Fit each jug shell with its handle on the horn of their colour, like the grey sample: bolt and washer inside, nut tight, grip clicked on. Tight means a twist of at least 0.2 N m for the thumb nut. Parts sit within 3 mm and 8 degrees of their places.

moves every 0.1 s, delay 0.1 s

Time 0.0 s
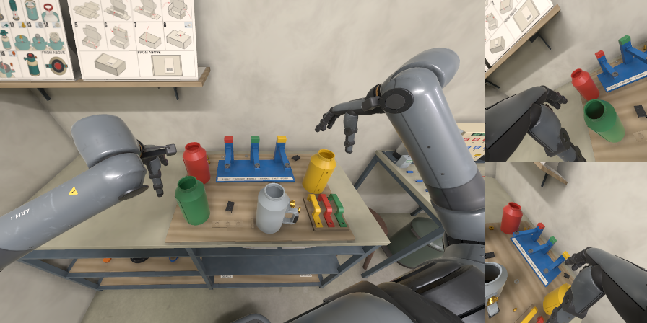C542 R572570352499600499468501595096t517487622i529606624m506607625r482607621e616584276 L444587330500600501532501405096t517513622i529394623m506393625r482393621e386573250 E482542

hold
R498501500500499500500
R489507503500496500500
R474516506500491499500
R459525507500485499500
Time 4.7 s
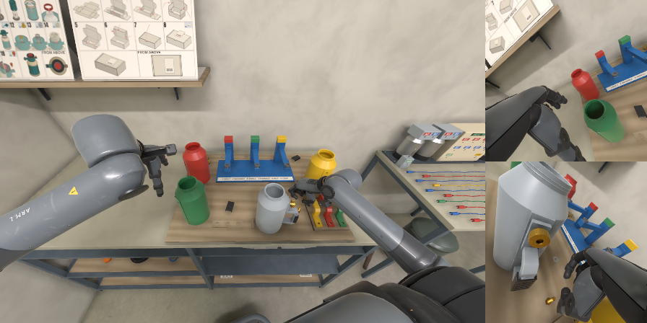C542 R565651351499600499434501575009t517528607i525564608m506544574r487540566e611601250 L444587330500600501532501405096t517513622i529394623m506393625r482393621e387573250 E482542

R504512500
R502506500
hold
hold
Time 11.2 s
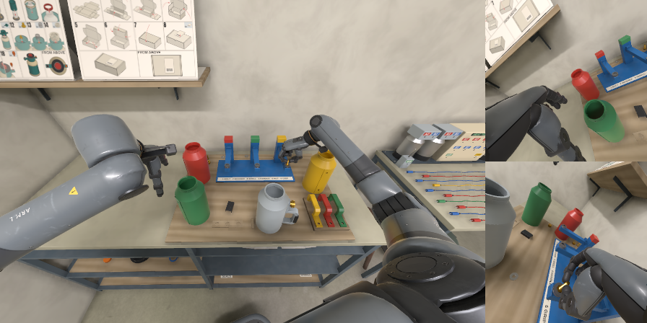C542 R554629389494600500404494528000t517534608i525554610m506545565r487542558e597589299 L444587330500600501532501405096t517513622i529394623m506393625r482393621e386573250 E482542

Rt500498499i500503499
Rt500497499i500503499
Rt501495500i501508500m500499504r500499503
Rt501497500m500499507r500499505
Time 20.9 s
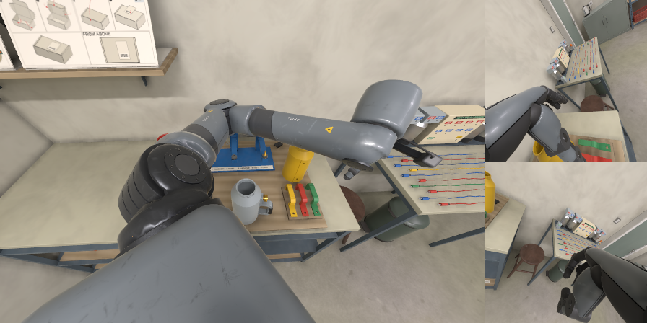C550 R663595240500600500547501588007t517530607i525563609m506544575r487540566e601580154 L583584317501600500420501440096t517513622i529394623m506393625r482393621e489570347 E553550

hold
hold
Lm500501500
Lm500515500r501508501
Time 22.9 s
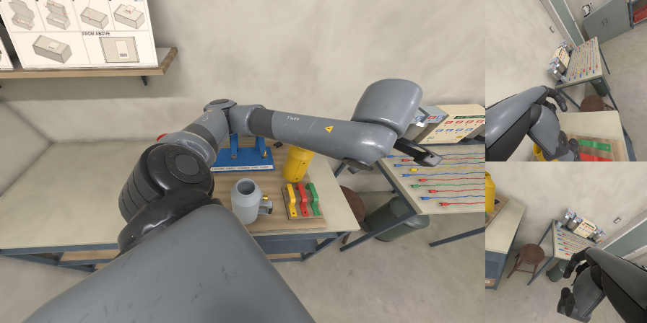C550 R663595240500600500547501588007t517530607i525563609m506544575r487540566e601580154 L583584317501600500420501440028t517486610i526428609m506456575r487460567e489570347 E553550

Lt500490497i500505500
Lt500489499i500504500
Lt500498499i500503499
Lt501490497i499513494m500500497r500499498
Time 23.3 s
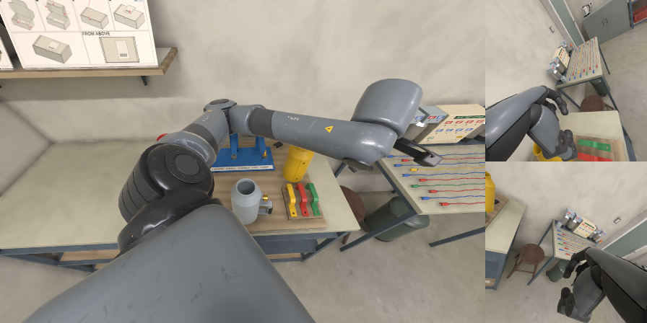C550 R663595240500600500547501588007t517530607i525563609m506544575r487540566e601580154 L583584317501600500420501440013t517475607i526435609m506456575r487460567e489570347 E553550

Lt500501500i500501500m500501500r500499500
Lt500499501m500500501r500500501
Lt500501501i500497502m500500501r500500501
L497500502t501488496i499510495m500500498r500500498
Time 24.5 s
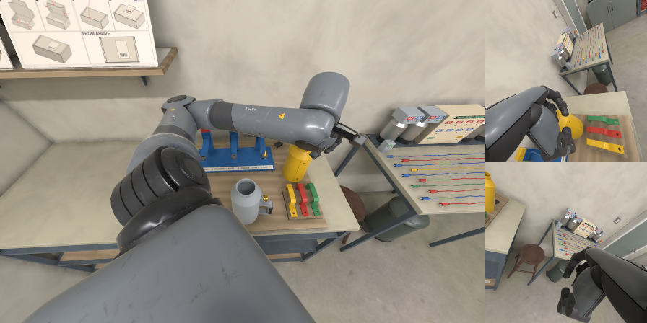C550 R663595240500600500547501588007t517530607i525563609m506544575r487540566e601580154 L556590334494600496424493435009t517472607i526436609m506456575r487460567e455565345 E553550

L456511529499497505500e470551473
L455513530499496505500e471547470
L454513531499496505500e468525472
L454513530499497505500
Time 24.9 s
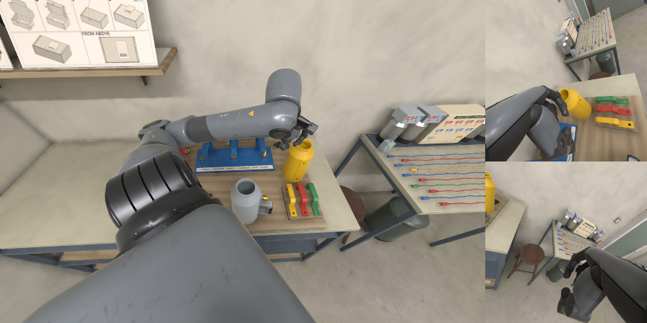C550 R663595240500600500547501588007t517530607i525563609m506544575r487540566e600580154 L537595347488599494428487432009t517472607i526436609m506456575r487460567e441582333 E553550

L454513529499497505500
L455512530499496505500
L455512530499496505500
L455513530499497505500
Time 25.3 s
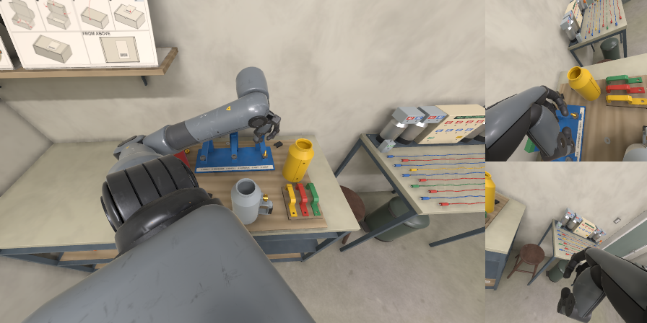C550 R663595240500600500547500588007t517530607i525563609m506544575r487540566e601580154 L517600360483598491432482429009t517472607i526436609m506456575r487460567e429585322 E553550

L455513530499497505500
L455513530499497505500
L455513530499497505500
L455513530500497505500
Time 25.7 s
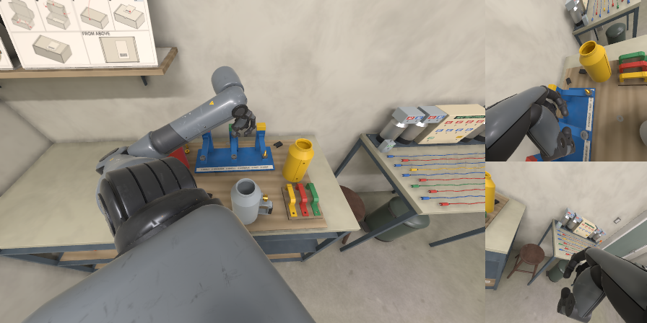C550 R663595240500600500547500588007t517530607i525563609m506544575r487540566e601580154 L497606373476597489437476426009t517472607i526436609m506456575r487460567e423587314 E553550

L456513530500497505500
L456512529499497505500
L455512530499497504500
L455513530500497504500
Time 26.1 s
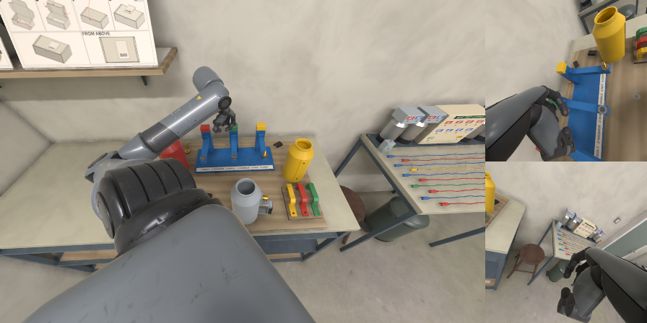C550 R663595240500600500547500588007t517530607i525563609m506544575r487540566e601580154 L477611385471595486442471424009t517472607i526436609m506456575r487460567e420586310 E553550

L455513529500497505500e494492499
L455512529500497505500e496490502
L456512530500497505500
L456514530500497505500
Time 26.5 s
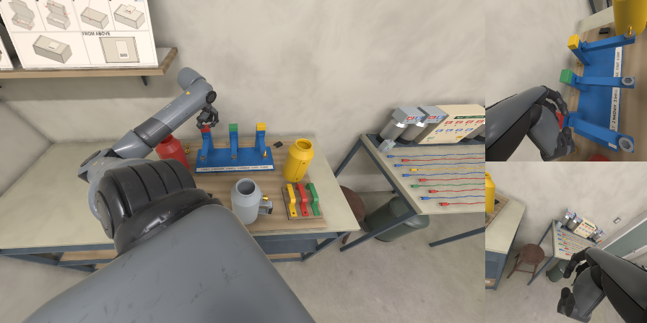C550 R663595240500600500547500588007t517530607i525563609m506544575r487540566e601580154 L457617398465592484447466422009t517472607i526436609m506456575r487460567e418583311 E553550

L457517529500497504500
L459522527501498504500
L462527526501498504500
L466533523500498504500
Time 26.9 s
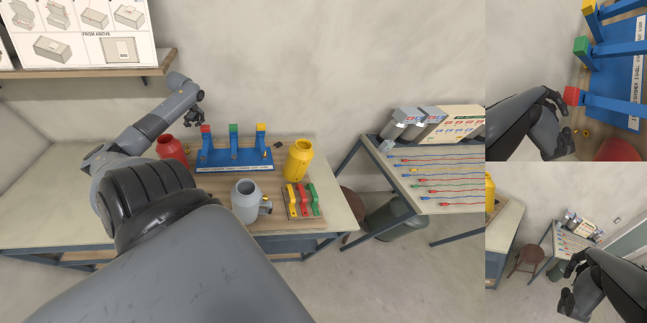C550 R663595240500600500547500588007t517530607i525563609m506544575r487540566e601580154 L439626409461590482453463420009t517472607i526436609m506456575r487460567e420581315 E553550

L470540520500498503500
R500500500 L474545518501498503500
L477547517501499503500
L480547515501499503500
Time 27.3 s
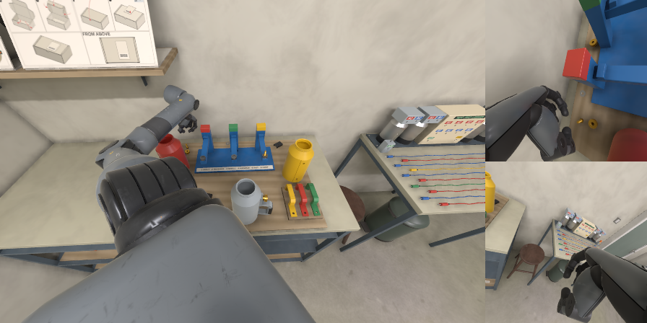C550 R663595240500600500547500588007t517530607i525563609m506544575r487540566e601580154 L427645417458588480457460419009t517472607i526436609m506456575r487460567e427584320 E553550

L482544513
L486535510501500501500
L491524508501500501500
L496513505
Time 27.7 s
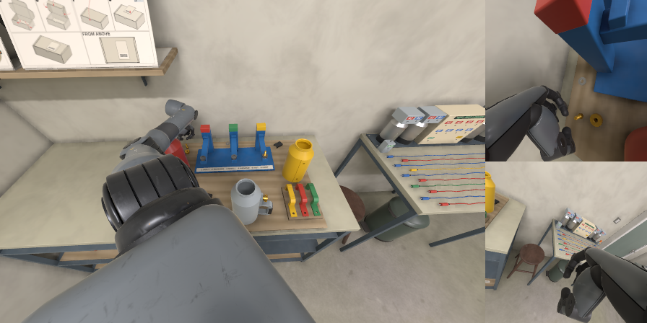C550 R663595240500600500547501588007t517530607i525563609m506544575r487540566e600580154 L420660421456587479458460419009t517472607i526436609m506456575r487460567e436587327 E553550

L499505502
hold
hold
hold
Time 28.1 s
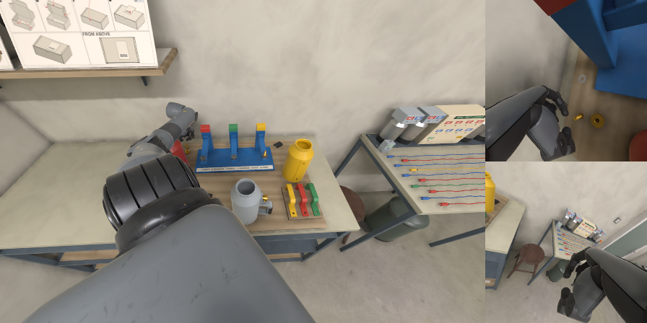C550 R663595240500600500547501588007t517530607i525563609m506544575r487540566e601580154 L420661422455587480458460418009t517472607i526436609m506456575r487460567e437587328 E553550

L500503499
L500506499500499500500
L501511499
L501515499
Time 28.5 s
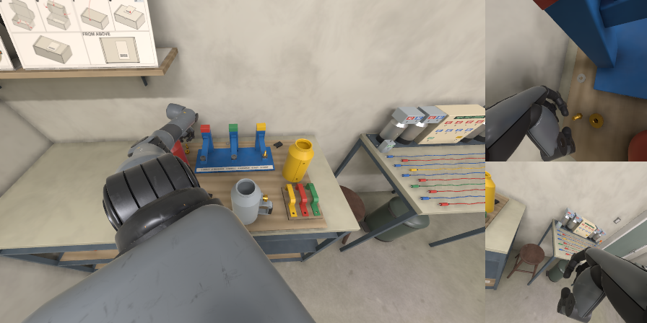C550 R663595240500600500547501588007t517530607i525563609m506544575r487540566e601580154 L420664422456587480459460418009t517472607i526436609m506456575r487460567e439588328 E553550

L500517499
L500515500499500500500
L501510500
L501505500
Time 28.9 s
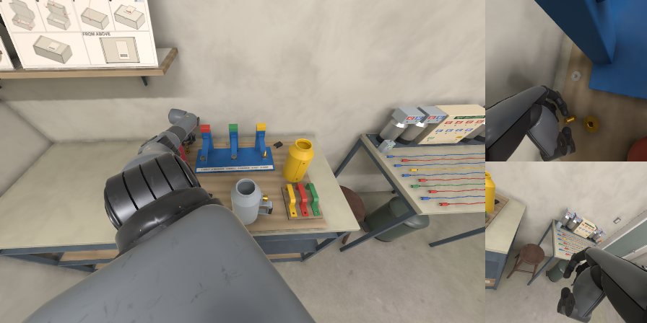C550 R663595240500600500547501588007t517530607i525563609m506544575r487540566e600580154 L420670421456587479459459419009t517472607i526436609m506456575r487460567e444589330 E553550

L500502500
hold
hold
Lt501497500i500503500
Lt500495500i499505500
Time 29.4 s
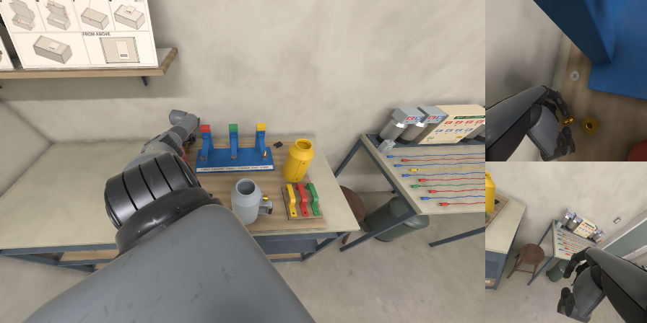C550 R663595240500600500547501588007t517530607i525563609m506544575r487540566e601580154 L420671421456587479459459419009t517471607i525436609m506456575r487460567e445589331 E553550

hold
Li500505500
Lt500499500i499505500
Lt500498500i499505500
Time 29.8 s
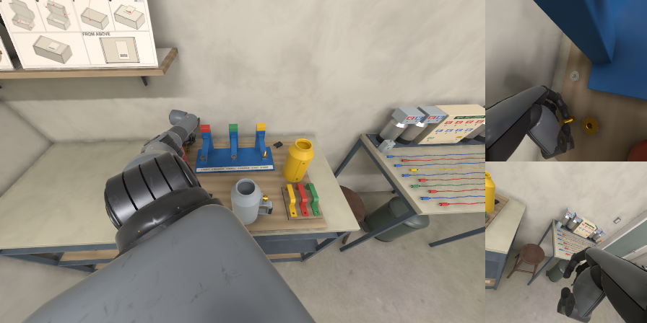C550 R663595240500600500547501588007t517530607i525563609m506544575r487540566e600580154 L420671421456587479459459419001t517467608i525442609m506456575r487460567e445589331 E553550

Lt500497500i499505500
Lt500496500
Lt501500499i500502498
Lt501498498i500503497m500500497r500500498
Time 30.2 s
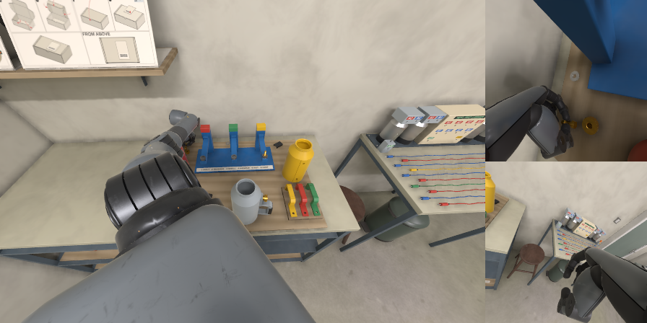C550 R663595240500600500547501588007t517530607i525563609m506544575r487540566e600580154 L420671421456587479459459419000t517465608i525446610m506456575r487460567e445589331 E553550

Lr500500497
Lt501496499i500504499m500500497r500500497
Lm500500497r500500497
Lm500500497r500500497
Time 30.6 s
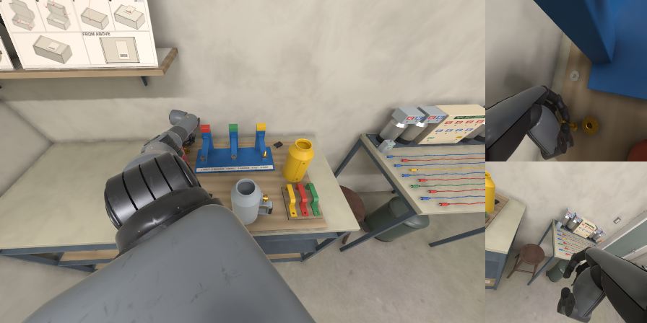C550 R663595240500600500547501588007t517530607i525563609m506544575r487540566e600580154 L420671421456587479459459419000t517465607i524447609m506456571r487460563e445589331 E553550

Lm500500497r500500497
L500499500m500500497r500500497
L500496500m500500497r500499498
L500492499m500500497r500499498
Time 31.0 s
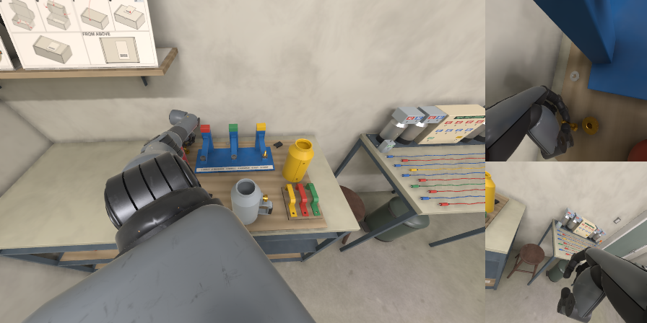C550 R663595240500600500547501588007t517530607i525563609m506544575r487540566e600580154 L420670421456587479459459419000t517465607i524447609m506456567r487459560e444589330 E553550

L502483497501500500500
L504474494501500499500
L508466488502501497500
L511460484503502496500
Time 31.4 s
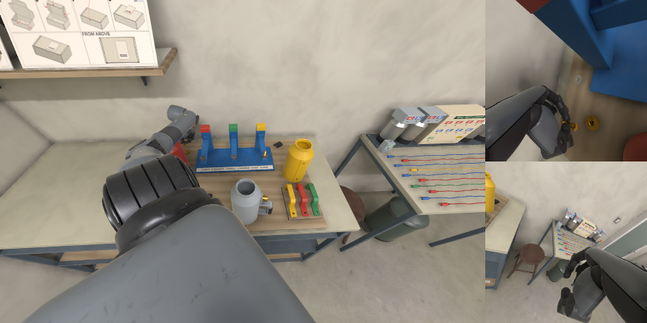C550 R663595240500600499547501588007t517530607i525563609m506544575r487540566e601580154 L422660419457588481458462418000t517465607i524447609m506456566r487459558e432588323 E553550

L514456480504503495500
L516455477505503494500
L518457475505503493500
L519460473505503493500e477496468
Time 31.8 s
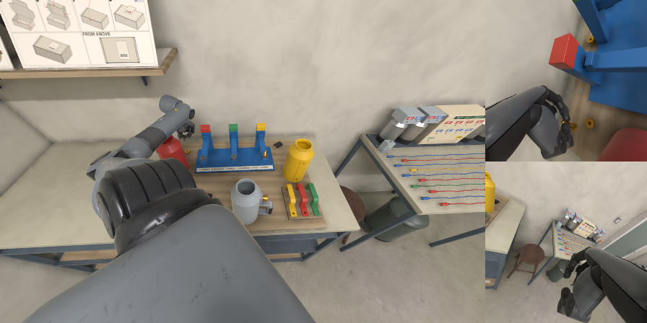C550 R663595240500600500547501588007t517530607i525563609m506544575r487540566e601580154 L429641410464593490451472417000t517465607i524447609m506456566r487459558e418586308 E553550

L522467470506504492500e481500466
L525474466507504491500e485505461
L527482462508505491500
L529488459509506490500
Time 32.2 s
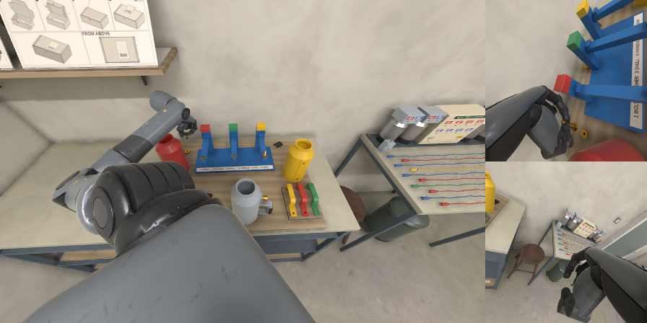C550 R663595240500600500547501588007t517530607i525563609m506544575r487540566e601580154 L439629396474597503444487418000t517465607i524447609m506456566r487459558e411587291 E553550

L530493458509506489500
L530497458509505489500
L529501461509505490500
L526504466508505492500
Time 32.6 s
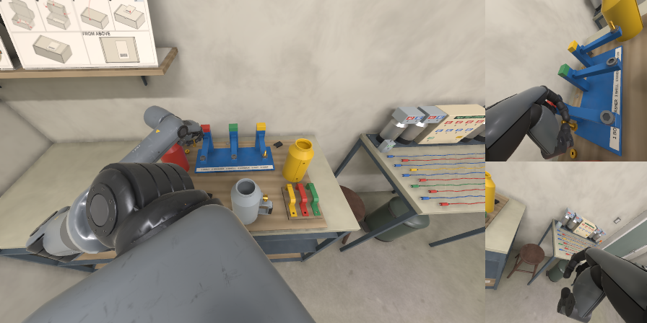C550 R663595240500600500547501588007t517530607i525563609m506544575r487540566e601580154 L452627379489598519437508423000t517465607i524447609m506456566r487459558e413593269 E553550

L519507476505504494500
L511510485503502496500
L505510493501501497500
L502508498
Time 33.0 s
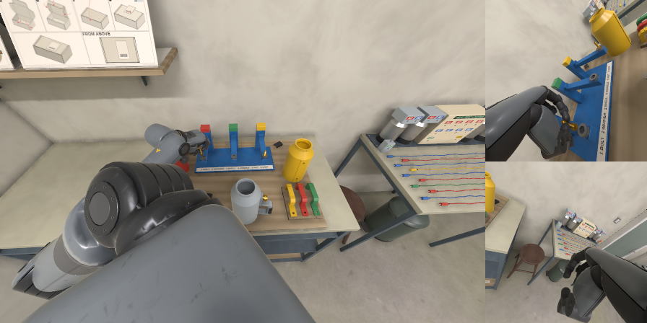C550 R663595240500600500547501588007t517530607i525563609m506544575r487540566e600580154 L458630372496597525435516426000t517465607i524447609m506456566r487459558e416595259 E553550

L500505500
L500502500500500500500
hold
hold
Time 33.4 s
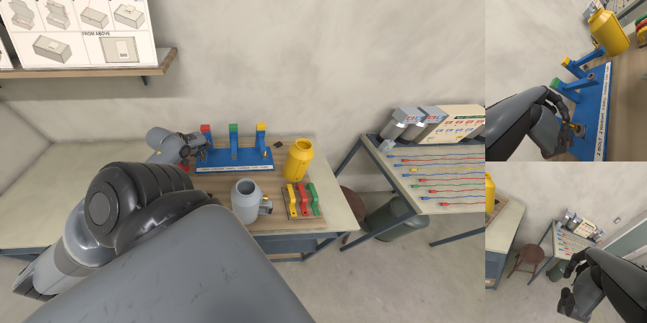C550 R663595240500600500547501588007t517530607i525563609m506544575r487540566e601580154 L459632372496597525435517426000t517465607i524447609m506456566r487459558e416595259 E553550

L500501500501500500500
L499502500
L499504500501500501500
L499505500502500501500
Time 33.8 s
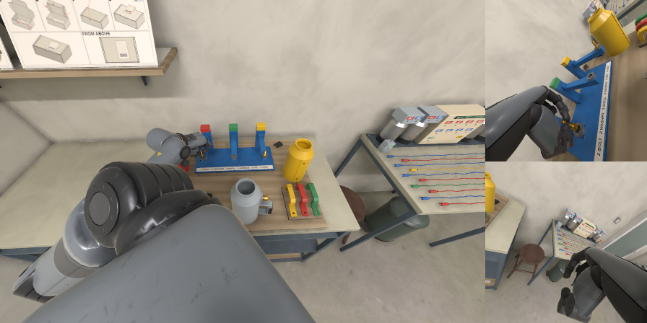C550 R663595240500600500547501588007t517530607i525563609m506544575r487540566e601580154 L458632372496596526435517426000t517465607i524447609m506456566r487459558e416595258 E553550

L500505500
L500505500t500497499i500504498m500499499r500499499
hold
L500502500
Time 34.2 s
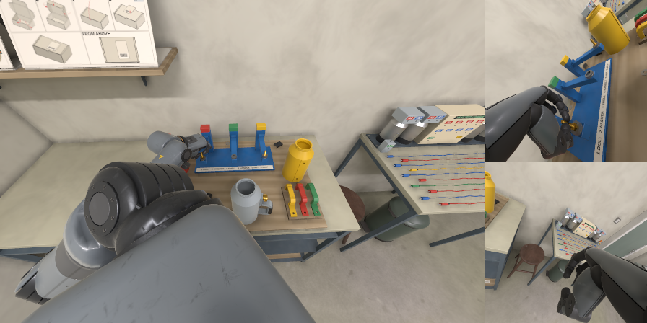C550 R663595240500600500547501588007t517530607i525563609m506544575r487540566e601580154 L458634372495596527435518426000t517465607i524447609m506455565r487458558e417596257 E553550

hold
hold
hold
Lt500498500i500502499
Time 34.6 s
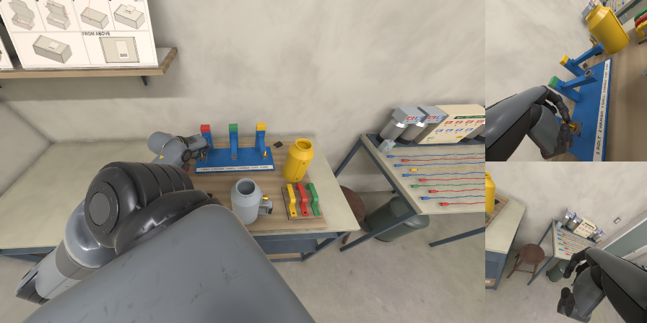C550 R663595240500600500547501588007t517530607i525563609m506544575r487540566e601580154 L458635372495596527435518426000t517465607i524447609m506455565r487458557e417596257 E553550

Lt501500500i500501500
Lt500501500i500499500
Lt500502500i500498500
Lt500503500i500497500
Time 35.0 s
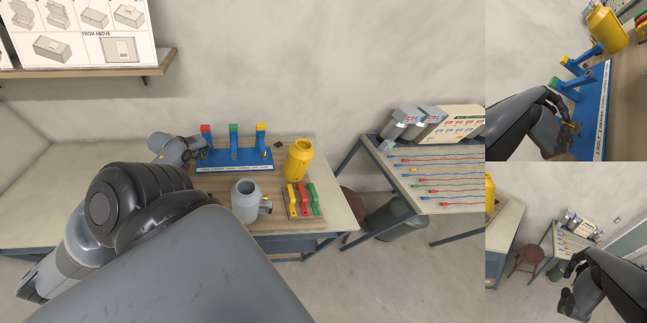C550 R663595240500600500547501588007t517530607i525563609m506544575r487540566e601580154 L458635372495596527435518426000t517466608i525446610m506455565r487458557e417596257 E553550

Lt500503500i500497500
Lt500506500i501491500m500501504r500501503
Lt501503500m500500506r500502506
Lt501501500m500500506r500502507
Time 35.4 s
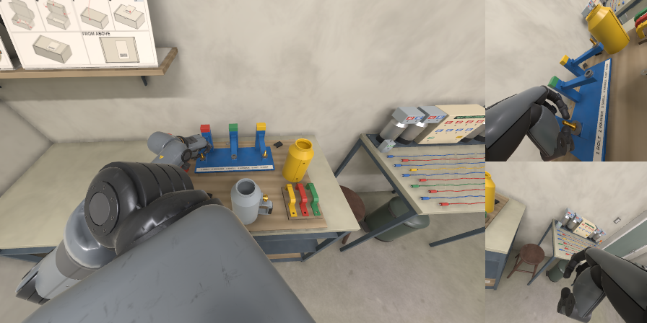C550 R663595240500600500547501588007t517530607i525563609m506544575r487540566e601580154 L458635372495596527435518426008t517471608i525438610m506456568r487459560e417596257 E553550

Lm500500506r500501505
L500498500i500500499r500500503
L500496499r500500502
L500492497m500500501
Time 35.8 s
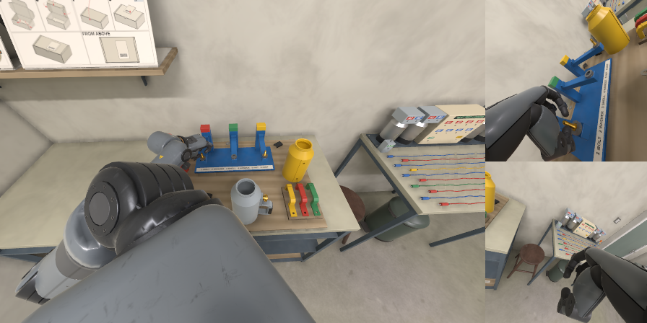C550 R663595240500600500547501588007t517530607i525563609m506544575r487540566e601580154 L458634372495596527435518426008t518471608i525437609m506456574r487460566e417596257 E553550

L501488496m500500501
L501487496
L500490497
L500494498
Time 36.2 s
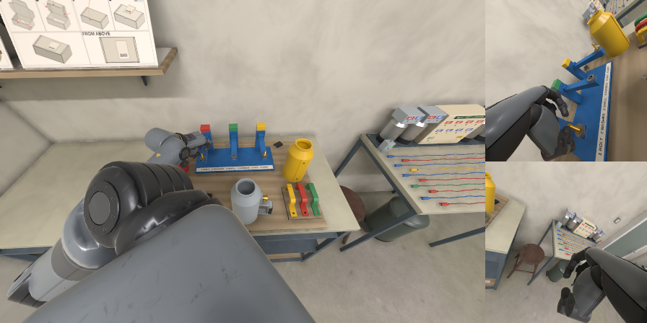C550 R663595240500600500547501588007t517530607i525563609m506544575r487540566e601580154 L459629370495596527435518426008t518471608i525437609m506456575r487460566e416594256 E553550

hold
hold
hold
L500496500
L500492500
